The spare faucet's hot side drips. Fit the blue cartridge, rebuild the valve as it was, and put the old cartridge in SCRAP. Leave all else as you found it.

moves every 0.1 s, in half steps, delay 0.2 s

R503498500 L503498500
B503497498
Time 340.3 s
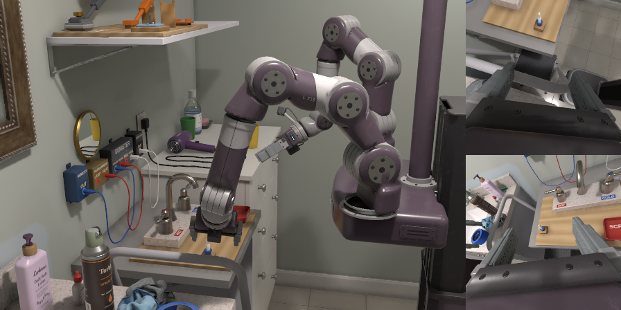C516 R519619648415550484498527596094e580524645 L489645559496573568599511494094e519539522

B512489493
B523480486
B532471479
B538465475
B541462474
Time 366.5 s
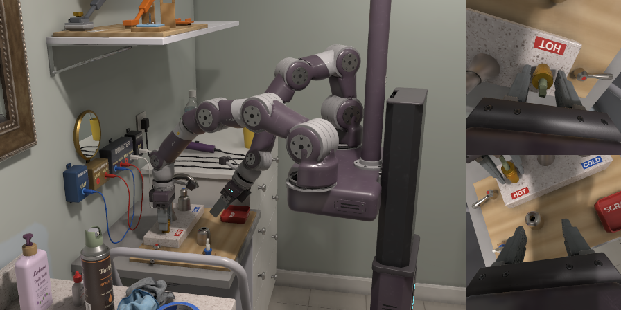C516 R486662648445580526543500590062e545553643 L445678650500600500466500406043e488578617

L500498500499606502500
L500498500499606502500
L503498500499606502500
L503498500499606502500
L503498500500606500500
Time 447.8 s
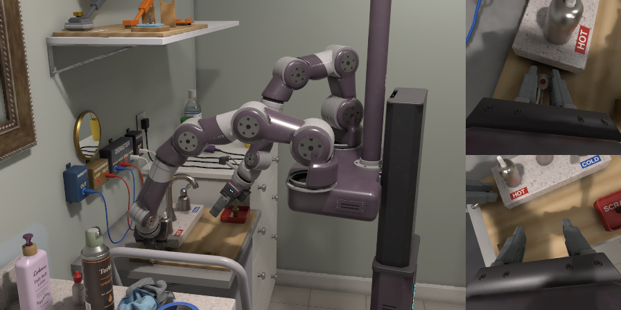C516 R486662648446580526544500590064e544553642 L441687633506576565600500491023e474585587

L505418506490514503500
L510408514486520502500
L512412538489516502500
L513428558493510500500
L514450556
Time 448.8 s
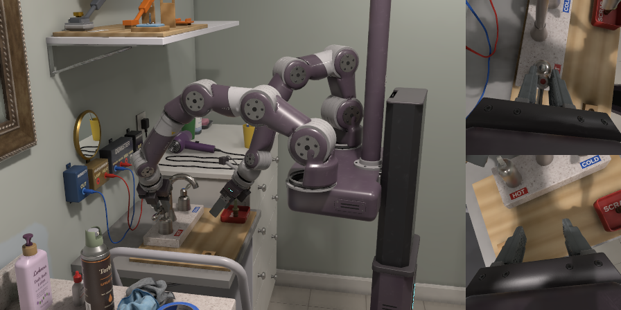C516 R486662648446580526544500590064e544553642 L444660646513582556597500478023e480562597

hold
hold
L506498519
L511498537
L509500536
L506502523
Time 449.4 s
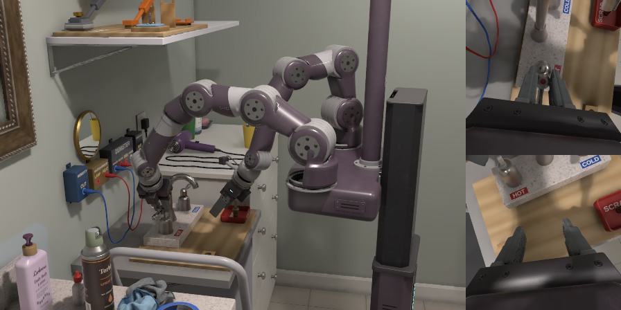C516 R486662648446580526544500590064e544553642 L445661649513582556597500478023e481562599

L505508511
L503512502
L503514500
L503516500
L503518500
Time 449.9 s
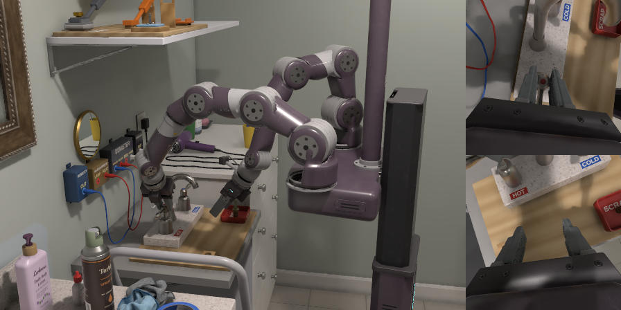C516 R486662648446580526544500590064e544553642 L446663653513582556597500478023e481565601

R502500501 L502516501
L502508501
hold
hold
hold
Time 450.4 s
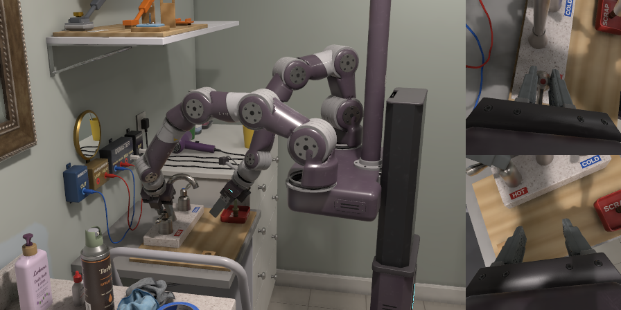C516 R486662648446580526544500590064e544553642 L446667653513582556598500478023e481568601

L502500501500500500526
hold
hold
hold
L502494497
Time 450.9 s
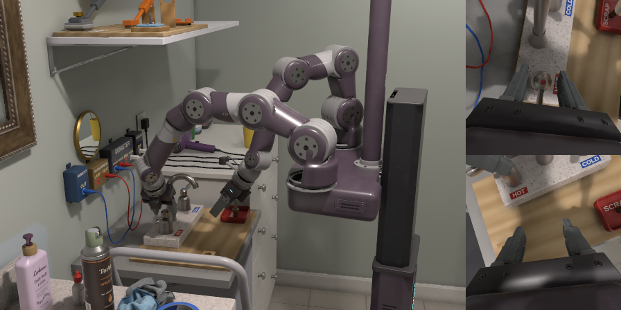C516 R486662648446580526544500590064e544553642 L446667654513582556598500478049e480568602

L501474491
L501452481
L506438463502496501500
L514436446502492501500
L525450430503490500500
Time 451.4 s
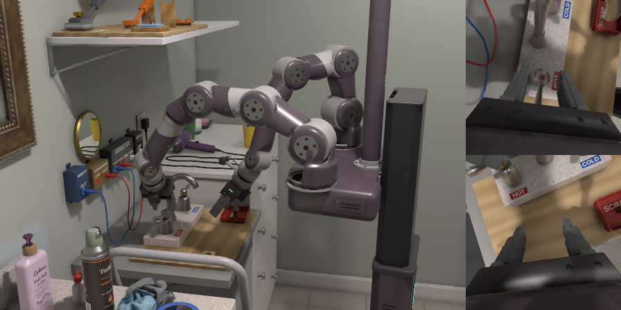C516 R486662648446580526544500590064e544553642 L446658649511582557598501479049e482559598

L535466419504488498500
L536474418504486498500
L534478424504486498500
L530484440501490498500
L523490460501494498500
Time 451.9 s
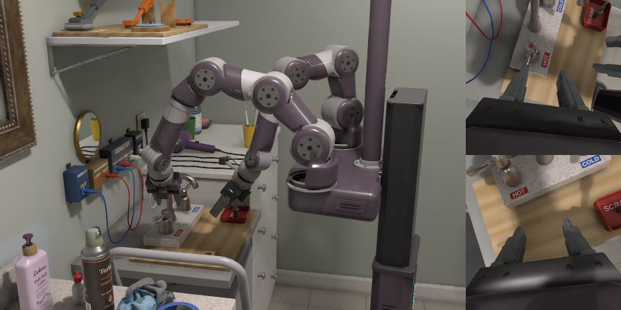C516 R486662648446580526544500590064e544553642 L453648628504579561600501492049e488544584

L512494479
hold
hold
hold
L504498501
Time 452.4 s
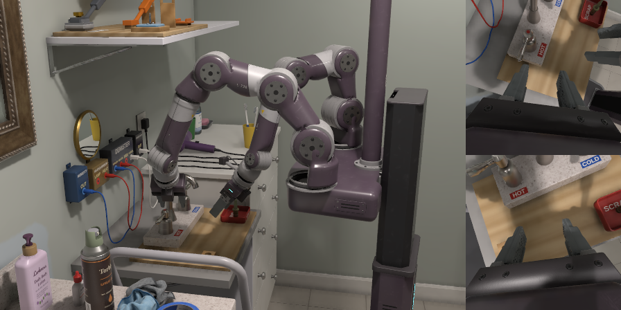C516 R486662648446580526544500590064e544553642 L456647623503579562600500495049e489542581

hold
hold
hold
hold
hold
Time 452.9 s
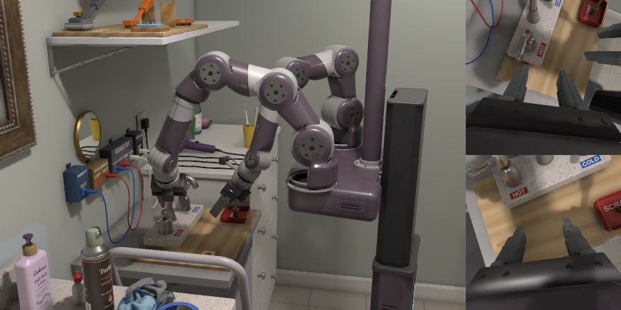C516 R486662648446580526544500590064e544553642 L456647623503579562600500494049e489542581

hold
hold
hold
hold
hold
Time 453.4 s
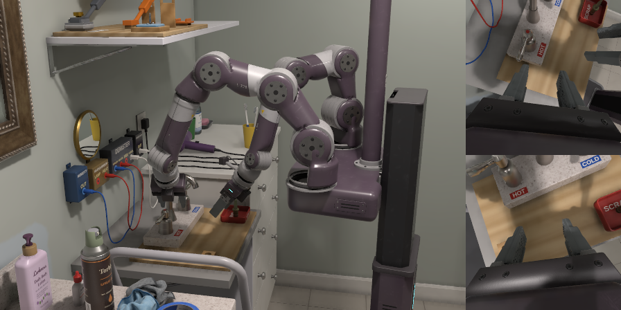C516 R486662648446580526544500590064e544553642 L456647623503579562600500494049e489542581

done
